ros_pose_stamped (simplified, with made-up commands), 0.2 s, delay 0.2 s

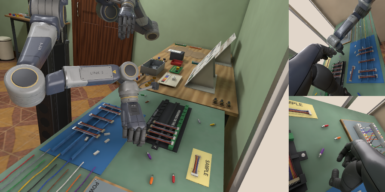R 474 -284 43, 1 -1 -100, 64 -77 2, 9, tips 17 29 106, 18 64 108, 6 43 74, -10 40 66, -21 39 60. L 248 40 318, 10 -24 -97, -37 89 -26, 96, tips 15 12 123, 21 -106 124, 4 -106 125, -13 -107 122, -28 -104 102. Base. Camera 633 -815 490, -24 87 -44, 94 33 12
right_pose: {position: {x: 0.4738, y: -0.2838, z: 0.0435}, orientation: {x: 0.940, y: 0.341, z: 0.004, w: 0.007}}
right_gripper: {position: 0.0095}
right_thumb: {thumb_x: 0.0174, thumb_y: 0.0295, thumb_z: 0.1063}
right_index: {index_x: 0.0175, index_y: 0.0644, index_z: 0.1080}
right_middle: {middle_x: 0.0065, middle_y: 0.0434, middle_z: 0.0738}
right_ring: {ring_x: -0.0097, ring_y: 0.0404, ring_z: 0.0661}
right_little: {little_x: -0.0214, little_y: 0.0387, little_z: 0.0595}
left_pose: {position: {x: 0.2484, y: 0.0397, z: 0.3185}, orientation: {x: -0.195, y: 0.972, z: -0.128, w: 0.024}}
left_gripper: {position: 0.0960}
left_thumb: {thumb_x: 0.0151, thumb_y: 0.0120, thumb_z: 0.1231}
left_index: {index_x: 0.0211, index_y: -0.1057, index_z: 0.1242}
left_middle: {middle_x: 0.0040, middle_y: -0.1062, middle_z: 0.1253}
left_ring: {ring_x: -0.0125, ring_y: -0.1069, ring_z: 0.1215}
left_little: {little_x: -0.0281, little_y: -0.1044, little_z: 0.1022}
base: {forward: 0.0000, left: 0.0000, turn_left: 0.000}

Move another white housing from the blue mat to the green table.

right_pose: {position: {x: 0.3948, y: -0.3440, z: 0.0410}, orientation: {x: 0.894, y: 0.447, z: 0.006, w: 0.007}}
right_gripper: {position: 0.0096}
right_thumb: {thumb_x: 0.0173, thumb_y: 0.0293, thumb_z: 0.1063}
right_index: {index_x: 0.0172, index_y: 0.0642, index_z: 0.1079}
right_middle: {middle_x: 0.0064, middle_y: 0.0435, middle_z: 0.0731}
right_little: {little_x: -0.0212, little_y: 0.0387, little_z: 0.0596}
left_pose: {position: {x: 0.2484, y: 0.0394, z: 0.3188}, orientation: {x: -0.195, y: 0.972, z: -0.127, w: 0.024}}
base: {forward: 0.0000, left: 0.0003, turn_left: 0.000}
